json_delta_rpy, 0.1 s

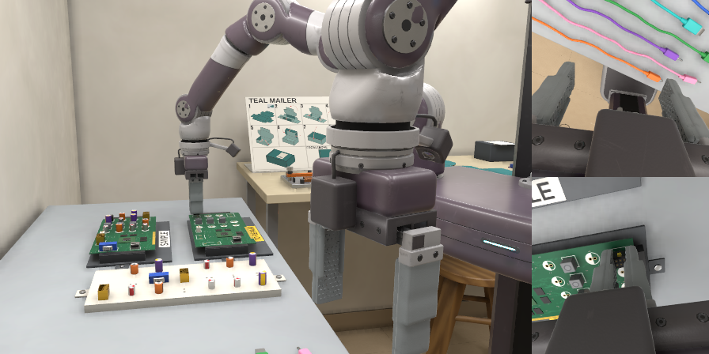R 289 -603 32, 0 0 -100, -29 -96 0, 13. L 430 149 132, 0 0 -100, 0 -100 0, 94. Base. Camera 687 447 319, -47 -86 -19, -88 48 0

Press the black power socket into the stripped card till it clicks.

{"right": {"position": {"x": -0.6, "y": 0.7, "z": -0.8}, "grip": 0.00}}
